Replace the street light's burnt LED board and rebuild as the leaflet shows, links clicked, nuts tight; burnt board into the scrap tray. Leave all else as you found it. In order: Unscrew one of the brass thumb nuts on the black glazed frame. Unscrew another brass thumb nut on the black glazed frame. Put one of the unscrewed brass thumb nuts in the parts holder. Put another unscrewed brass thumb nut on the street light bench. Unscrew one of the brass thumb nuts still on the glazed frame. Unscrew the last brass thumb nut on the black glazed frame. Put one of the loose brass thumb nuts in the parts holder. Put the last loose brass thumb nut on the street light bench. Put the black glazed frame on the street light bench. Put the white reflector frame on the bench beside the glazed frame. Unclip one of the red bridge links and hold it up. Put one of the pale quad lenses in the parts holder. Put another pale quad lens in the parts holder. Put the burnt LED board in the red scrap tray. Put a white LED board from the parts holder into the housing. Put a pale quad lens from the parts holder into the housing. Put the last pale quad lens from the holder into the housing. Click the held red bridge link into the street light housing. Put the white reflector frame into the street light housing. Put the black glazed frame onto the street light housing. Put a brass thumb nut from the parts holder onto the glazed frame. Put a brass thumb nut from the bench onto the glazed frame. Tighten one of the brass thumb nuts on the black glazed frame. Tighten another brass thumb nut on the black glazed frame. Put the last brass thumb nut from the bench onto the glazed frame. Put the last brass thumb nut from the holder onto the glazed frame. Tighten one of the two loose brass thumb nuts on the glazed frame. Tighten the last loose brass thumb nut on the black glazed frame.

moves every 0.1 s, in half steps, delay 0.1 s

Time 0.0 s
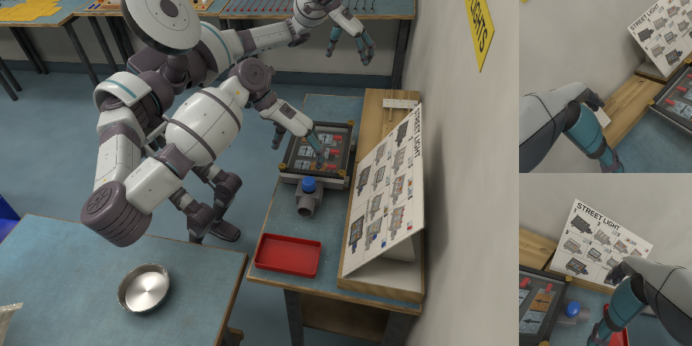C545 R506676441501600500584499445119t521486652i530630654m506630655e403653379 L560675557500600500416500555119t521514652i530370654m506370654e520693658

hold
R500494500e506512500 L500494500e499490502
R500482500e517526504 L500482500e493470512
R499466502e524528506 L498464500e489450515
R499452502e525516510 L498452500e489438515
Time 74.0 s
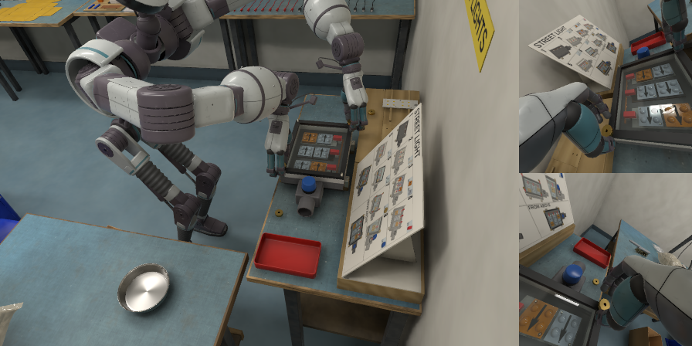C545 R494711465500600500464500407040t521528653i533588654m509589654e437614413 L557713513500600500476500597040t521472653i534412654m509411654e514621638

R483502490 L491498482e502486485
R484502492t499508499 L489500482t502493499
R485500489t499510499 L491500482t502491499
R484502487t499512499 L493500481t502488499
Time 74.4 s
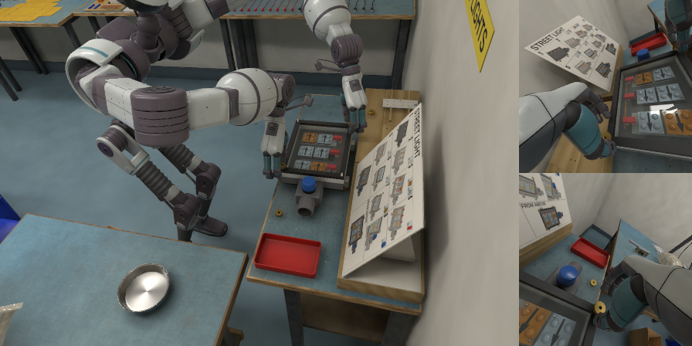C545 R491711463500600500464501407048t521520654i533588654m509589654e434614410 L556713509500600500476500597048t521480654i534412654m509411654e515619635

R487502483t500514498 L499500478t501487499
R491502480t503515498 L504500476t500486499
R497502478t505514498 L509500477t497486498
R503500479t507511499 L514502480
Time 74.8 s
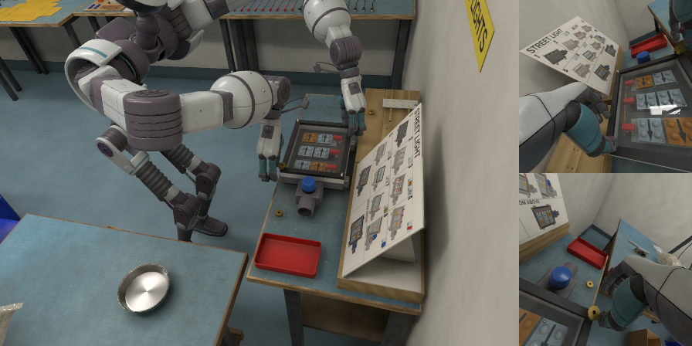C545 R488711460500600500465500406039t516529652i533588654m509589654e431614408 L555713505500600500476500597039t526471653i534412654m509411654e516619632

R507500480t507506500 L511502479t495495499
R510500481t506501501 L500502473t498503500
R503500479t504497501 L484500483t500507501
R491500473t499493501 L471500507t500508501e493482512
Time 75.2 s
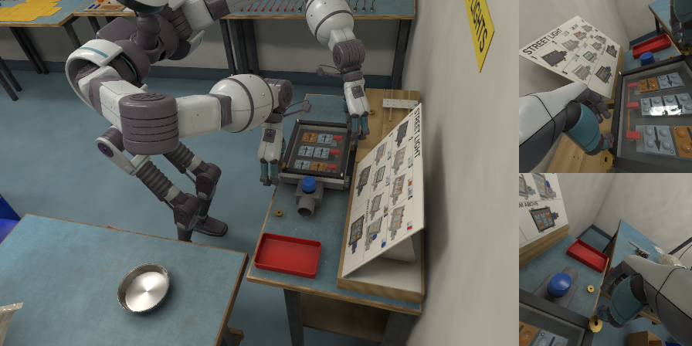C545 R489711456500600500464500407032t524536652i533588654m509589654e429614406 L556713500500600500476500597033t521466652i534412654m509411654e517619627

R479500489t497492501 L470498530e487480530
R472498519 L480496542
R478500545e518494514 L495500547
R495500555e533490527 L512502547
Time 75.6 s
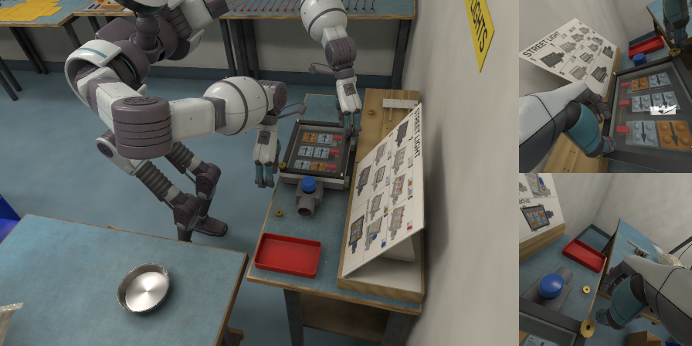C545 R484711456501600501464501407039t522529653i533588654m509589654e426614404 L551713506501600500476500597040t521472653i534412654m509411654e515616632

R513500552 L522504540
R529500542 L532502531
R542502527 L527500518
R548502513 L514498507
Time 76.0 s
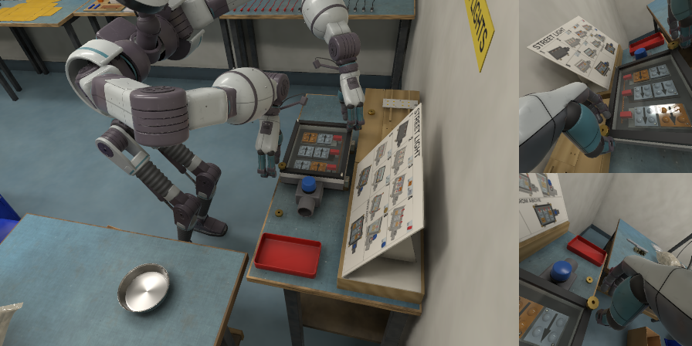C545 R488711466500600500464500407040t521528653i533588654m509589654e434613411 L556713514500600500476500597040t521472653i534412654m509411654e514619639

R540500502 L502500501
R520500499
hold
hold
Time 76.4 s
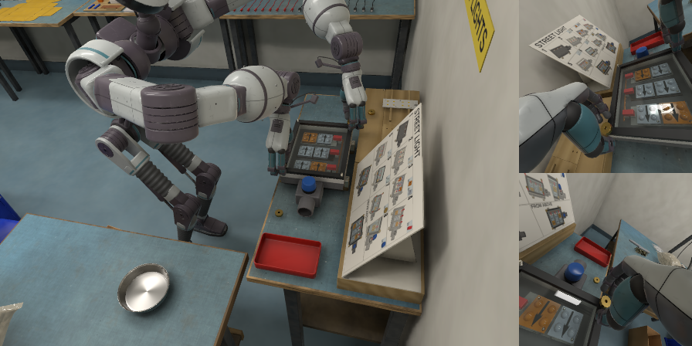C545 R495711467500600500464500407040t521528653i533588654m509589654e439614414 L557713515500600500476500597040t521472653i534412654m509411654e514620640

hold
R500500500500536500500t500504500i500498500m500497500e512472522 L500500500500524500500t501496500i500502500m500503500e508544508
R500500498500574500500t500506500i500496500m500496500e519476526 L500500500500546500500t501495500i500504500m500505500
R504498501498590500500t500505500m500496500 L503504503500560500500
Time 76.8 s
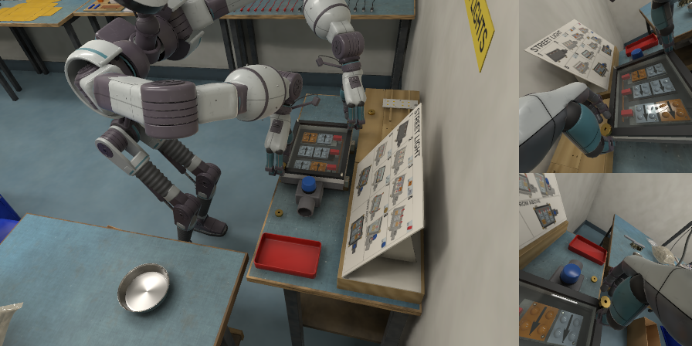C545 R494711467501600501449501414037t521530653i533587654m509587654e440613415 L556713514501600500487500599037t521471653i534413654m509413654e514623640

R502500500500592500500i500496500m500496500 L504502501500568500500t500497500i500504500m500504500
R499502496500594502500t500504499i500499500m500499500e500524492 L501502498500578502500t500495499i499502500m500502499
R499500496502602501500t500499500i500501500 L499500496500590502500t499500500i500501500m500501500
R500500498502608500500t500501500i500501500m499500500 L500498498500598502500t500497500i499501500m500502500e529534408
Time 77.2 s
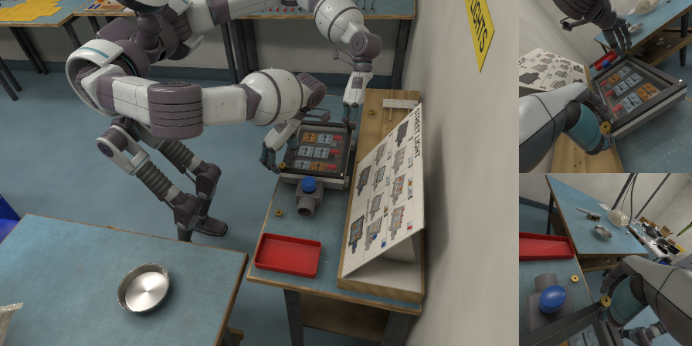C545 R495711467501600500406500465028t522535653i533583654m509583654e441615416 L557713515501600500538499593027t522465653i534417654m509417654e517637636

R500500498502610500500t501508498i500496499m500495499 L502500500502602501500t500503501i500499501m500499501
R498500499502610501500t502518495i499491498m500491497 L501500498502604501500t500498500i500501500m500501500e522508383
R498500499502610501500t500498500i500500501m500499500e437524444 L499500496504604501500t500501500m500499500
R498500499502610501500i500502501m500503501 L499498496504602499500i500501500e512482382
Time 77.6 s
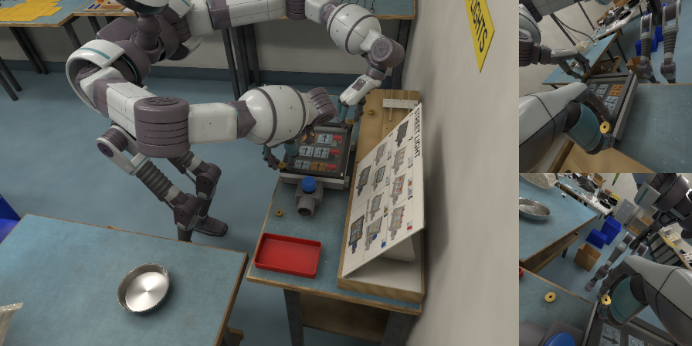C545 R495711467501600499409501542018t522540652i533579653m509579653e434619409 L557714515501600499590500543027t521466653i534417655m509418654e522643616

R496498499504610499500t499492502i501504501 L498498499504602499500
R498498499503610497500m500502501 L500496498504604499500e502484401
R498498499503612497500t500499500 L500500498506604499500
R498498500503598497500t500501500e407484459 L500498498506590499500e495480439
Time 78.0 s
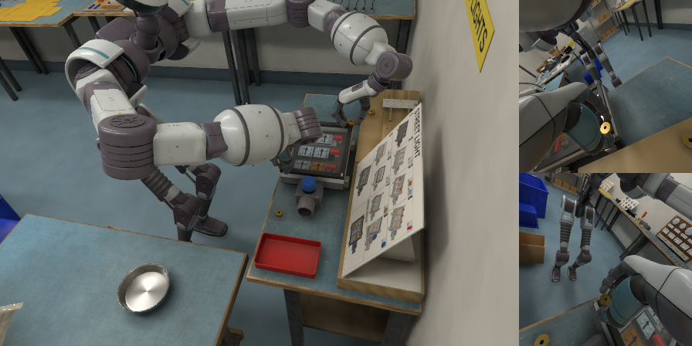C545 R495711466500600499457501590029t521533653i534583654m509583654e418621397 L557714515500600498598499480028t521466653i533418655m509417654e523640596

R498498500504558499500i500499500 L500500500504552499500m500501500
Rm500499500
hold
L502502501502500500500
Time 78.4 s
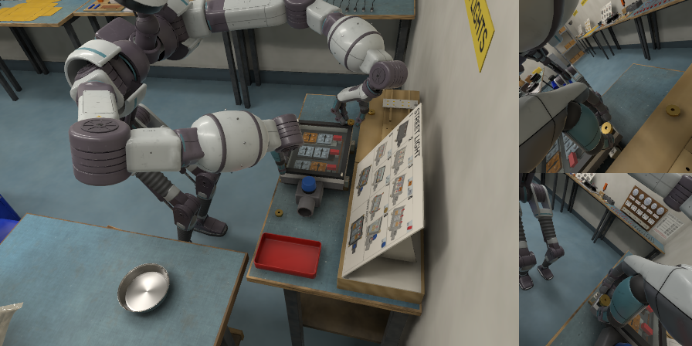C545 R494711466500600500502500600028t521534653i534582654m509583655e406618392 L557713515500600500581500442028t521466653i533418655m509418654e523638588

hold
hold
R496500499 L498498499
hold
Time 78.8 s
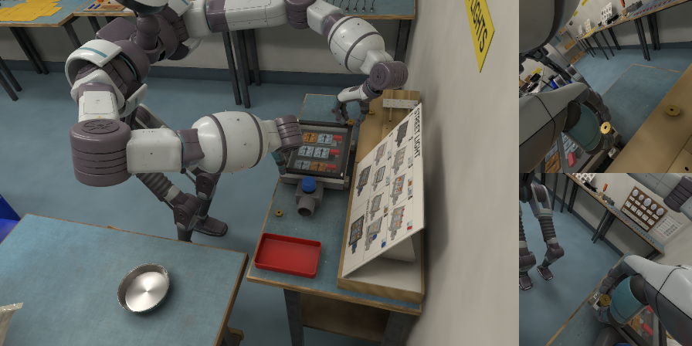C545 R494711466500600500501500600028t521534653i534582654m509582655e406619392 L557713515500600500581500442028t521466653i533418655m509418654e523638588

L500498500
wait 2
Rt500501500m500499500 Li500502500
Rt500504500i500496500m500496500 Lt500497500i500505500m500504500
R500500500500498500500t500505500m500495500 Lt500496500i500506500m500505500
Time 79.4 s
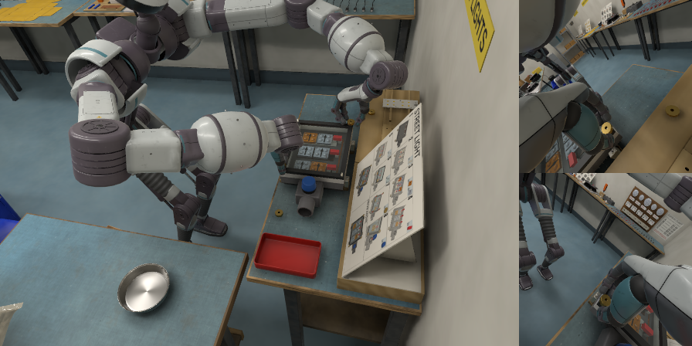C545 R494711466500600500501500600028t521534653i534582654m509582655e405619392 L557713515500600500581500442027t521466653i533418655m509418654e523638588

Rt500505500i500495500m500495500 L500500500500498500500t500496500i500506500
Rt500505500i500495500m500500499 Lt500501500i500506500m500505500
R500500500500498500500t500501500i499500500m500499500 L500500500500498500500i500501499m500505500
Rt501508498i499497499m500495498 Lm500502500
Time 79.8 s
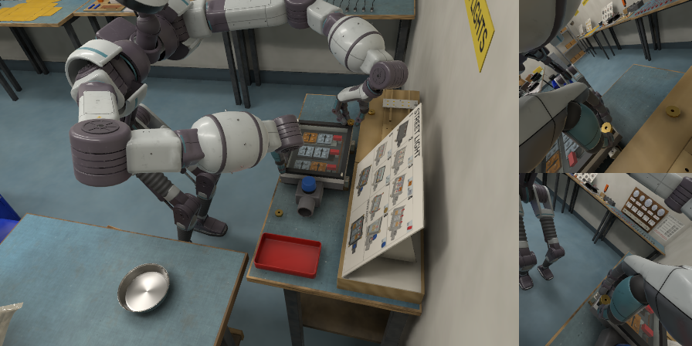C545 R494711466500600500500500600020t521538653i534578655m509578655e405619392 L557713515500600500582500442020t521464653i534424655m509423654e523638588

Rt501515495i498494498m500491497 L500502500500498500500t501490498i499505498m500502498
R500500500500498500500t502516495i499493498 Lt501483496i499510498m499505497
R500500500500490500500t501516495i499492498m499491497 L502500500500490500500t501485496i499509498
R500498500500454500500 L500500500500452498500t501484496i499509498m499506498e502506524
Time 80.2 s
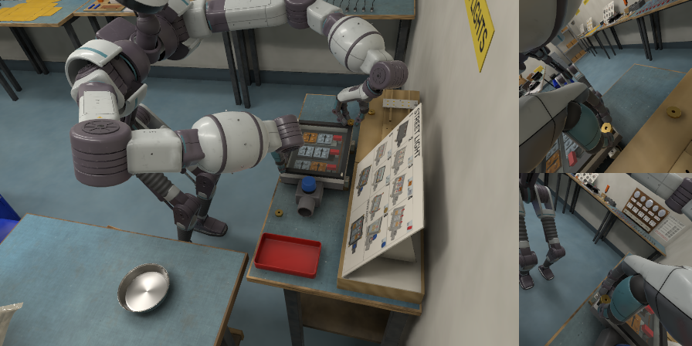C545 R494711466500600500499500600017t522540653i533577654m509578654e406619392 L557713515500600500582500443017t521463653i534426654m509425654e523638588

R500498500500416500500 L500502500500408498500t502485496i498510497e503508553
R500500502498396500500m500490496 L500500502498386500500t502484496
R500500502498392500500t501517495i499492498m500489496 L500500502496382501500t504482495i497511496m500505498e498514608
R500500502498390500500t501520493i498492497e592494562 L499500502496382501500t504480494i497512496m500506498e491502622
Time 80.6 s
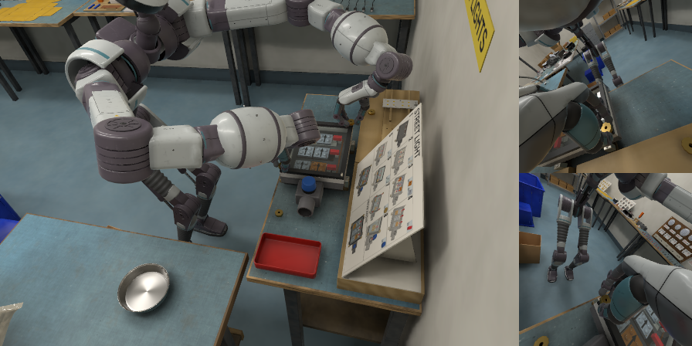C545 R494711466501600501450500587015t522541653i534575654m508577655e418622397 L557713515502600502600498495015t520462653i534426655m508427653e523640597

R500500500497390503500t501522492i498491496m500488495 L498500500496382501500t505479493i497513495m500507497
R498500500496392501500i498492497 L498500500496382501500e477486629
R498500500496396501500m500489495 L498500500496386499500t505478493
R498498499496404501500 L498500500496398499500e470466602
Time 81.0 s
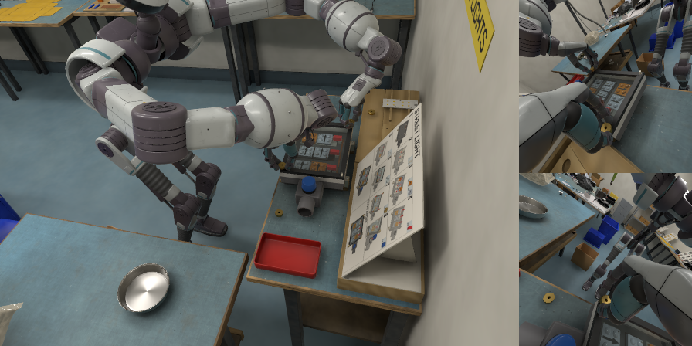C545 R495711467501600502403501526015t522540653i533575654m508576654e434621408 L557713515500600503569498572014t520462653i534427655m508427653e521638622

R498498499496414501500 L498500499496410499500
R498500499498420499500e518480522 L498500499496420499500
R498500499498422499500 L496500499497432497500
R495498497498424499500 L496500499497440497500e483434516
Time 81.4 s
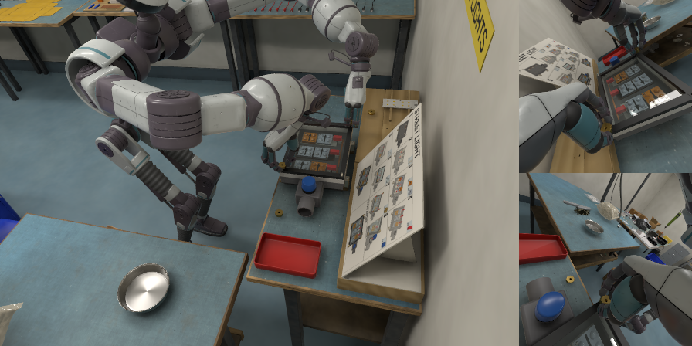C545 R495711467500600502407501462015t522540653i533575654m508576654e440618414 L557713515499600501509499600014t520462653i534427654m508427653e516630637

R497498497498428500500 L497500497498444499500
R497500497498432500500e495474503 L497500497500448498500
R497500497498434499500 L497500497500452498500e492454492
R497498497500432498500 L498500499500454498500e497492503
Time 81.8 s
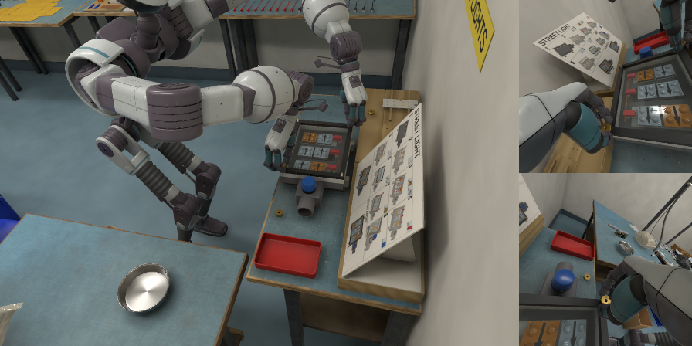C545 R495711467500600501434501424015t522540653i533574654m508575654e441614416 L557713515499600500472500596014t520462653i534427654m508427653e513616639

R497498497500432498500 L498502499502450500500e502524510
R497500495500430498500 L497502497502444500500e506526500
R497500495500430498500t499523492m500491496 L497500497501440498500
R497500495500428498500 L497500497501432498500
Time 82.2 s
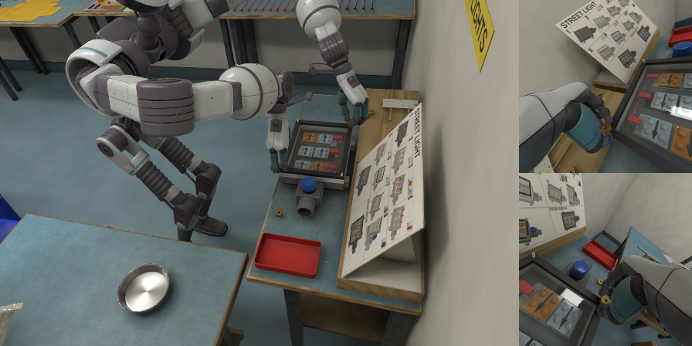C545 R495711467500600500484500401015t523540653i533574654m508575654e437610414 L557713515499600500436499577014t519461653i534427654m508427653e513618639

R497500495501424498500 L497502497501422498500
R497500495502420500500e436486456 L497500497501416498500e519498442
R499500494502410500500 L499500496502404500500t507479493i497514495m500506498e523490412
R498498492501398498500e396494437 L499500496504390499500
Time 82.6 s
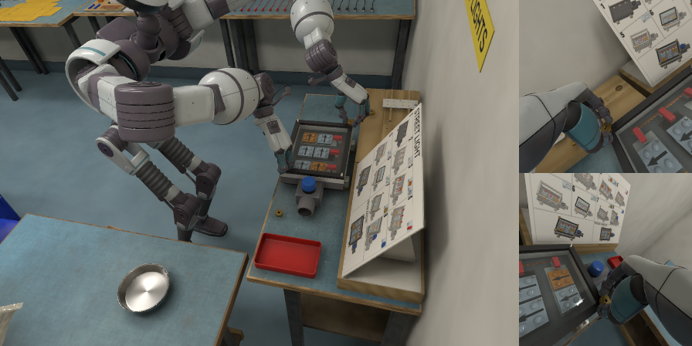C545 R495711467499600500538500408015t522540653i533574654m508575654e427608407 L557713515499600499406500533014t520461652i534426654m508427653e516619632

R496498493503392497500e380506433 L499500494504382499500
R498496492503392497500e375508436 L499498494504382499500
R498496492504398499500e387508450 L499496496504390501500
R499492494504406499500e404500464 L499494496504398501500
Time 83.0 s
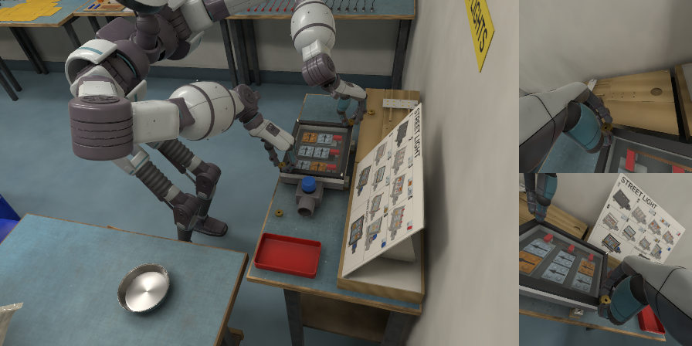C545 R494711467499600499591500459015t522540653i533575654m508575654e406607396 L557713515500600497412499453014t522461652i534426655m508427654e520619611

R500492494503432497500e435496479 L499494496506426500500
R501494496505468497500 L500498498506464500500
Rt498521493 L500498498
hold
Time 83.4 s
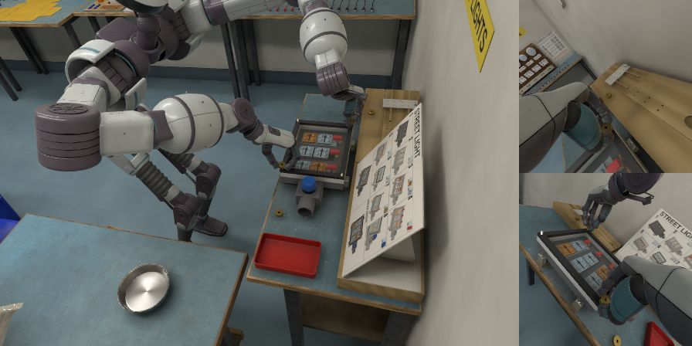C545 R494710467500600499600500507015t522541653i534576654m508576654e394606392 L557712514501600499448500415014t522461652i534425655m508427654e522622597

Lt503483495i497514495m500504499
Lt502483495
hold
hold
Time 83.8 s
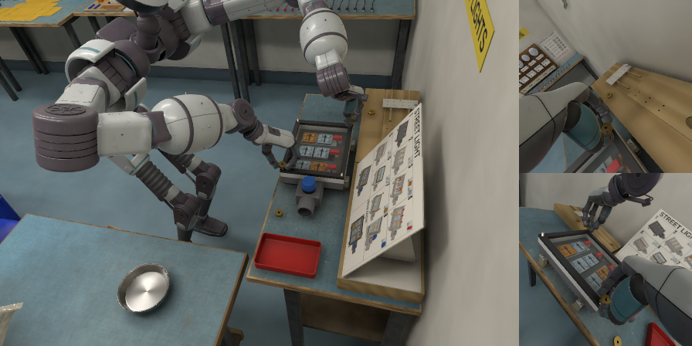C545 R494710467500600500600500507015t520541652i534576654m508576654e393607391 L557712514500600500448500415015t522461652i534425655m508426654e522622596

hold
L502502500
hold
hold
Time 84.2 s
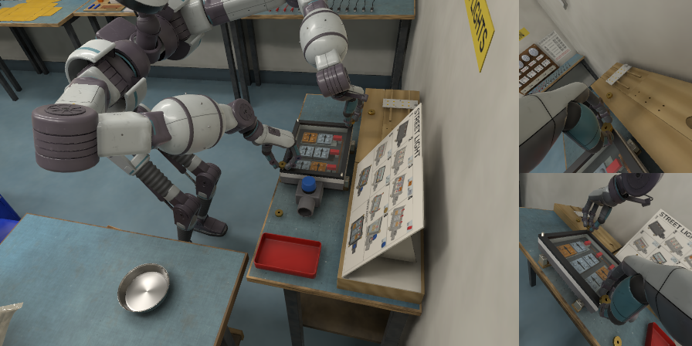C545 R494710467500600500600500507015t520541652i534576654m508577654e393607391 L557712514500600500448500415015t521461652i534426655m508426654e522622596

hold
R501504498t500515496i499493498m500492497
R501508498t500504499i500498499m500498499e496522491
R501508498500502500500t500499500i500501500m500501500e498530490
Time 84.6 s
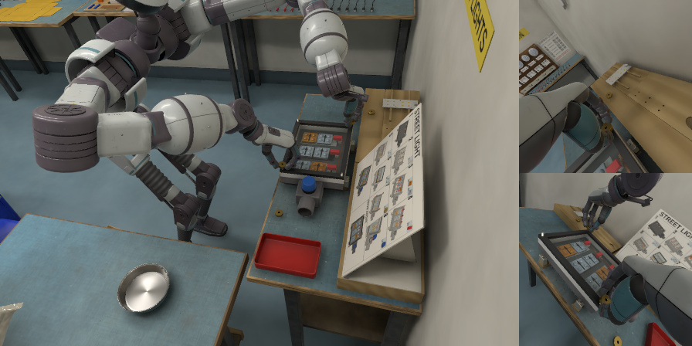C545 R494710467500600500600500507015t520541653i534575654m508577655e393607391 L557712514500600500448500415015t521461652i534426655m508426654e522622596

R501504498500504500500e498526492
Ri499501500m500501500e494522491
R500500500500508498500t500500499i500501500m500501500e496528491 Lt503486496m500503498
R500502500500534500500t500498500i500504500m500504500e516532496 Lt503487497m500503499
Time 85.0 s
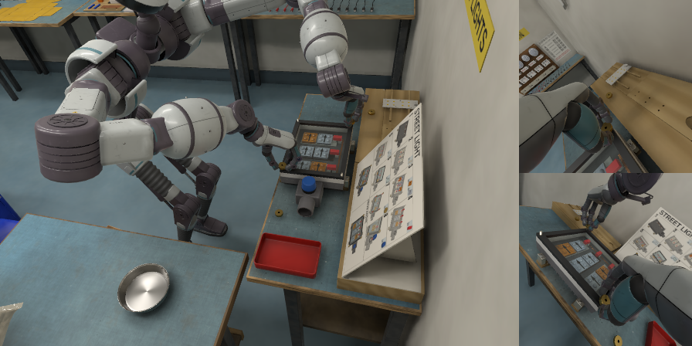C545 R494711466500600499600500505019t520538653i534577654m508578655e392612389 L557712514500600500448500415015t521461652i534426655m508426654e522622596

R500502500500564500500t500494500i500507500m500507500 Li498513495
R500502502500580500500t501493500i499507500m500506500 Lt503486496m501502499
R503500503500594500500t501495500i500503500m501503500e596492540
R503500503498606500500t501499500
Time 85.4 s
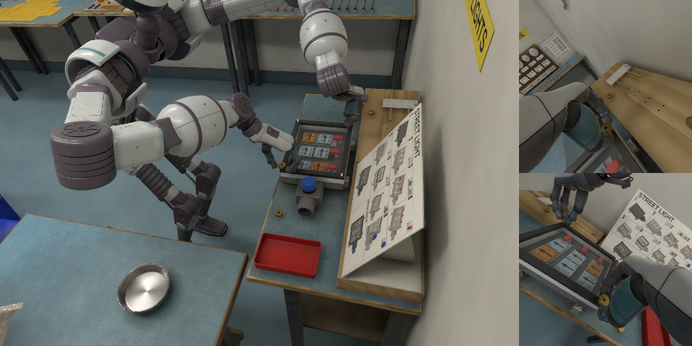C545 R494711466500600501594500467030t521534653i534584654m508584655e399617390 L557712514500600500448501415015t521462653i534426654m509426654e522622596

R503498503496614501500e627494565
R500500502496618501500m500499500e623494572
R500502502497620503500e611492573
R500502502497620503500e598478579
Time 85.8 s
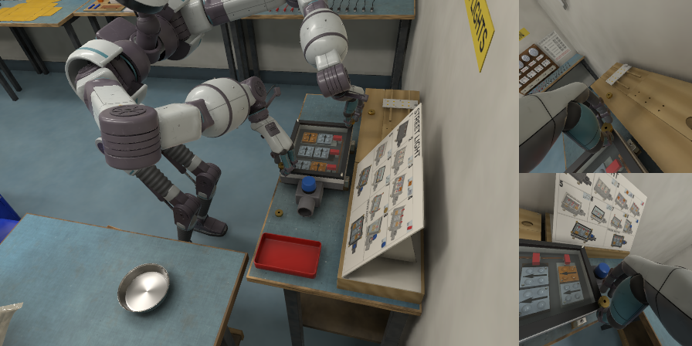C545 R495711467501600502542501409031t521532653i534584654m509584655e423616401 L557712514500600500448500415015t521461653i535426654m509426654e522622596

R500500502497620503500e580474573
R502498500497620503500e559488555
R502498500499620504500e539510532
R500500498499620504500
